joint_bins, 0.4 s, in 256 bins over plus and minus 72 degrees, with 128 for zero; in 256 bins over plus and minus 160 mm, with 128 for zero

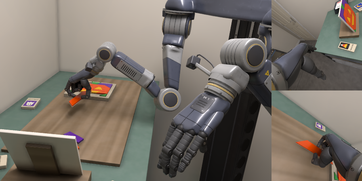R joints -34 27 63 111 -35 -85 9, 437 -376 71, -1 0 -100, 61 -79 -1, 15, tips 18 26 107, 18 66 108, 6 45 63, -10 43 56, -22 42 51. L joints 52 55 -49 105 40 -98 20, 517 278 198, 0 0 -100, -100 0 0, 96, tips 15 12 123, 21 -106 124, 4 -106 125, -13 -107 122, -28 -104 102. Torso joints 621. Base. Camera 911 596 517, -58 -73 -35, -80 60 7

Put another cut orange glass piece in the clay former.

164 123 130 132 183 114 55 0 128 128 128 128 128 128 128 128 128 128 128 128 128 128 128 128 128 128 128 128 128 128 255 128 128 128 128 128 128 128 128 128 128 128 128 128 128 128 128 128 128 128
